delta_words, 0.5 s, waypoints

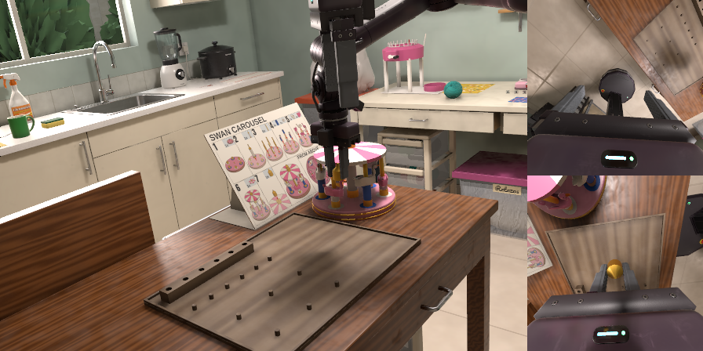R 128 398 1173, 0 100 0, 72 0 -70, 27. L 81 108 635, 0 100 0, -1 0 100, 110. Base. Camera 586, -4 31 95, 99 13 0

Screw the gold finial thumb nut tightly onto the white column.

R right 48 up 46 away 186 tipaway 1 cw 3 close 9 L right 0 tipaway 0 B500500500
